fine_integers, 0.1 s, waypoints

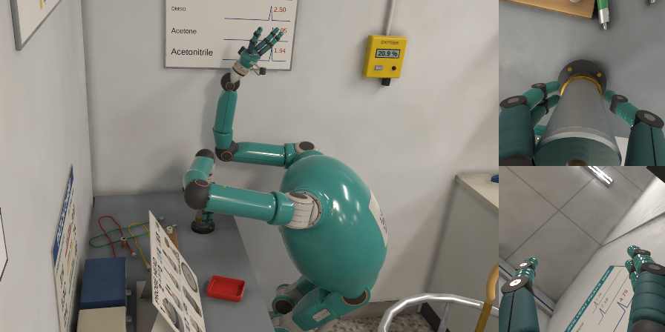R 272 -92 1556, -54 4 84, -33 -93 -17, 126, tips 0 -75 146, 12 74 147, -12 74 147. L 441 60 877, -1 2 -100, 50 -87 -2, 64, tips 0 41 146, 12 -40 147, -12 -40 146. Base. Camera 50 1701 1872, 13 -90 -42, -98 -17 8
27233,-9159,155610,-7891,-980,26520,12610,0,-7494,14556,1151,7368,14672,-1152,7369,14672,44108,6045,87654,-30167,-7998,110,6400,0,4147,14560,1152,-3966,14650,-1151,-3959,14649,0,0,0

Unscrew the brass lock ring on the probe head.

27283,-9223,155511,-7977,-917,26375,12610,0,-7487,14559,1151,7360,14675,-1151,7360,14675,44060,6049,87580,-30433,6737,-91,6445,0,4079,14564,1151,-3926,14654,-1151,-3914,14653,-15,31,5
